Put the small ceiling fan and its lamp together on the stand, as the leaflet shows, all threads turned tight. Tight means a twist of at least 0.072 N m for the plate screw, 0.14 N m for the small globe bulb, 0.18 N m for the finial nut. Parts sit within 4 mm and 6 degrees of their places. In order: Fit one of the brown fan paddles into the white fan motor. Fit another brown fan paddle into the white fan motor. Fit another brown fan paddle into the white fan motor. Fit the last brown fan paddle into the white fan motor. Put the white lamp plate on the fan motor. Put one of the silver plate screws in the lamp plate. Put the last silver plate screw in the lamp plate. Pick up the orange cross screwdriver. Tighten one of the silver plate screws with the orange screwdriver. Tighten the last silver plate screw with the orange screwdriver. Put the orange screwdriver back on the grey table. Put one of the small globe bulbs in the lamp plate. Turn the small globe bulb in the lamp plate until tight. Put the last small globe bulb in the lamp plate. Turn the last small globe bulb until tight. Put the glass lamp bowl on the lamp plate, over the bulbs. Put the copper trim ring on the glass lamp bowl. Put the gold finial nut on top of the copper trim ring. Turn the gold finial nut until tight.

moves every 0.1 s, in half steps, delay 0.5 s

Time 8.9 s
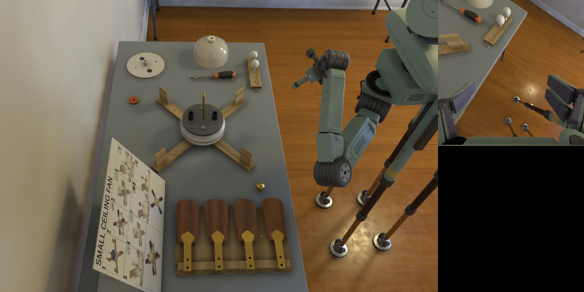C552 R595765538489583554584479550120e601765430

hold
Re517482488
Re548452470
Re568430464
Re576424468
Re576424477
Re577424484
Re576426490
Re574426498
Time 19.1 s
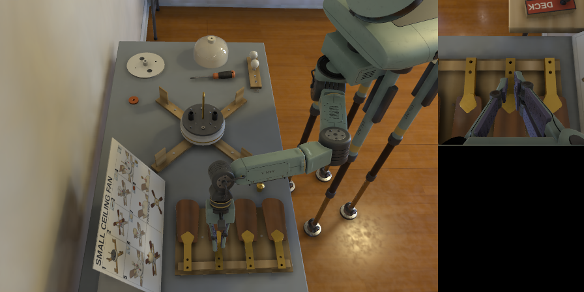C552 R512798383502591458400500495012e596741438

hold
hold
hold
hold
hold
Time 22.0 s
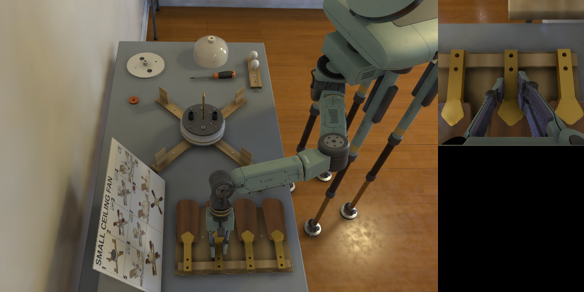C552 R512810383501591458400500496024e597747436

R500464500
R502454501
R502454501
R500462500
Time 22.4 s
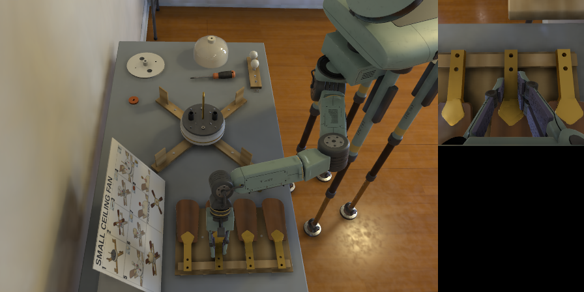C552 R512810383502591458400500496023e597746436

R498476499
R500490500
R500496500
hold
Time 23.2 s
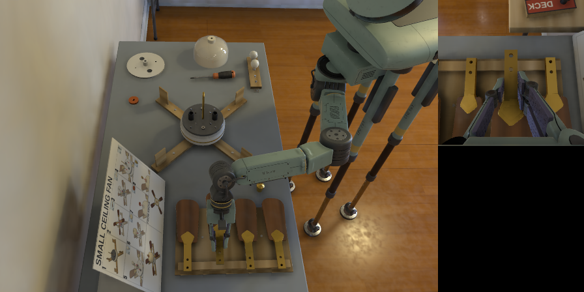C552 R512798383502591457400500496023e597741438

R503476577503510499500
R504470597503512499500
R504466615503516499500
R507464623503516499500e526478506
R505464627503516499500e518498500
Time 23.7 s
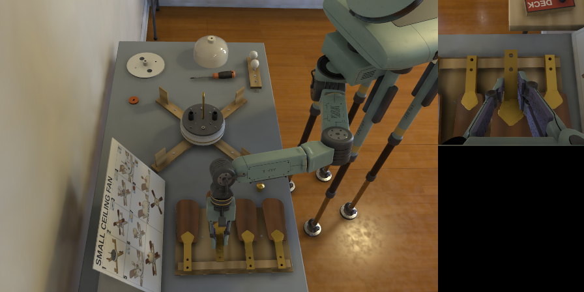C552 R512797386501590457400500497023e598740438

R504466624503516499500e509498500
R504466624503516499500
R504466624501516498500
R505470627501516498500
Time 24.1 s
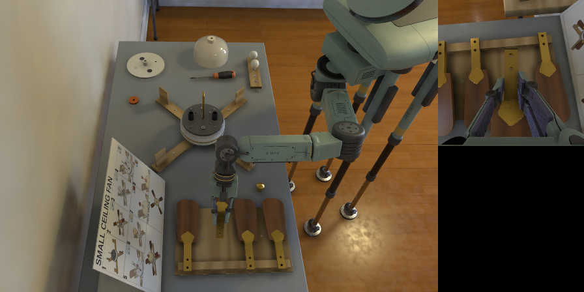C552 R513791405497590457400500507023e605733439

R503474626503518499500
R504476624503518499500
R504478629503518499500
R504480631503516499500e445498509
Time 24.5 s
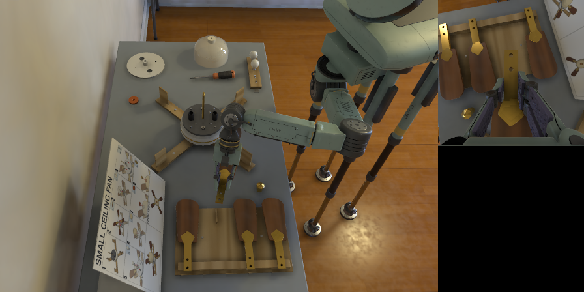C552 R514784432491590458402499519023e608731439

R504480631503516499500e428512507
R504482629501518498500e425498517
R504484631501518498500e425478531
R504486631503518499500e425470541
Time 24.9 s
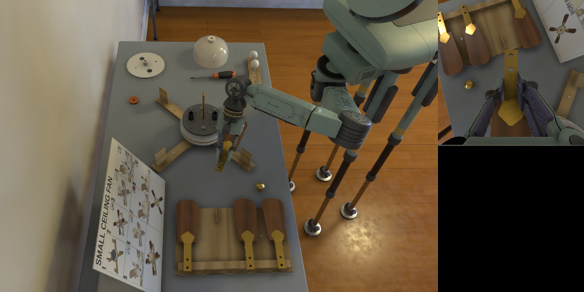C552 R515778458486590459405500531023e604725442

R499492631503520499500e419472548
R497504625503522499500e407496546
R493526612503522499500e400524541
R490546595503522499500e412530540
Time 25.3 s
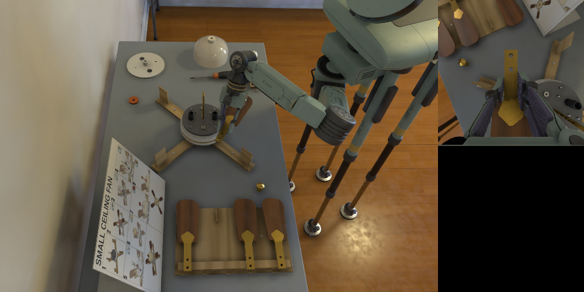C552 R516774485482590461410500543023e591723445

R487562567503518499500e438524532
R487566545502514501500e455526520
R489552523502510501500
R491536509502508501500
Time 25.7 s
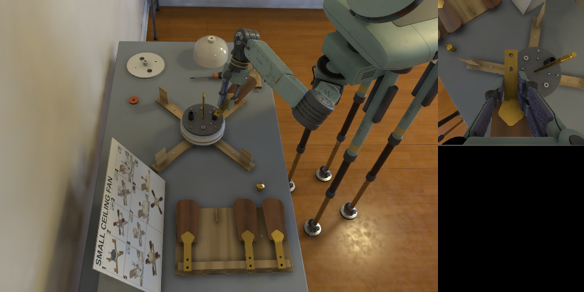C552 R517772512477590464417500555023e574718455

R497518501
hold
hold
hold
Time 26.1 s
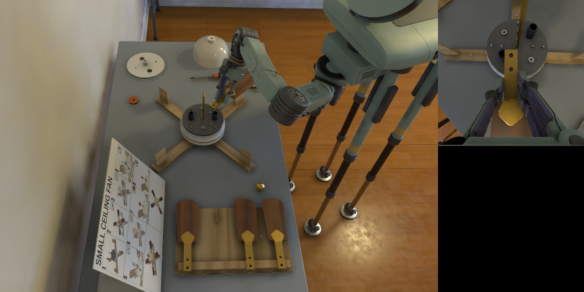C552 R514786528472590468425500566023e558725462

R498500499
R498500499501498498500
R496502500
R494504499
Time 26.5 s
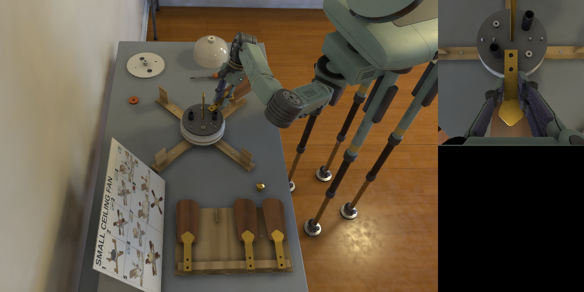C552 R514789529471591469427500568023e558726461

R492506498
R494508499
R498510499
R500512500
R500512500
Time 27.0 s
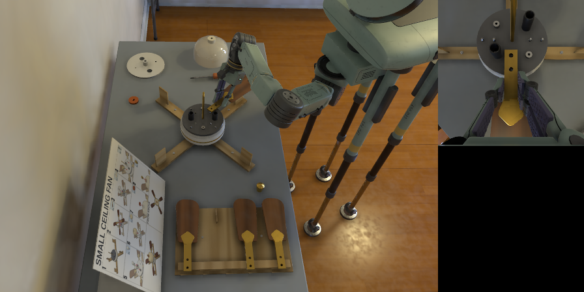C552 R513789529472591469426500567023e557726462

R500510500501498498500
R500510500
R500510500
R500506500
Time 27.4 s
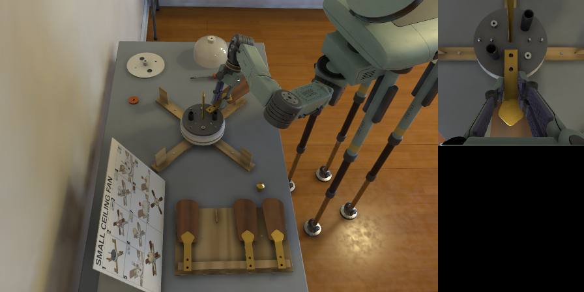C552 R512792528472591469426500567023e557727462

R500500500
hold
hold
hold
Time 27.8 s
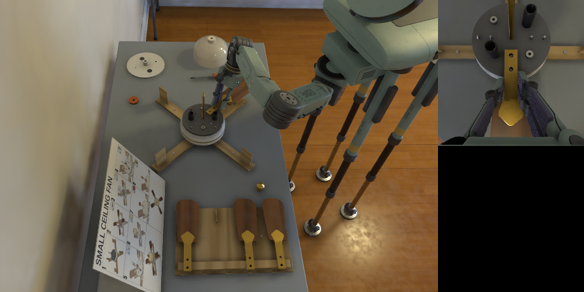C552 R512794528473591469426500567023e556728462

hold
hold
R500500500500500500514
hold
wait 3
